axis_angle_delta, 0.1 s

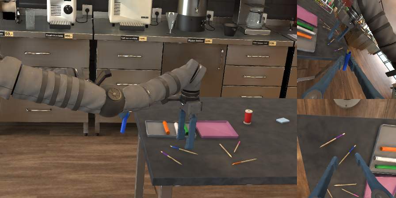R 699 -370 42, 0 0 -100, 30 95 0, 60. L 530 -221 119, 32 -89 -32, -71 -45 53, 14. Camera -271 -1370 699, 58 74 -35, 80 -60 7

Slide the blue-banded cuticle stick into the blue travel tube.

right position: -0.1 0.1 -1.4; rotation: -0.43 -0.17 0.89 0.2
left position: 0.0 0.0 0.0; gripper: 0.0
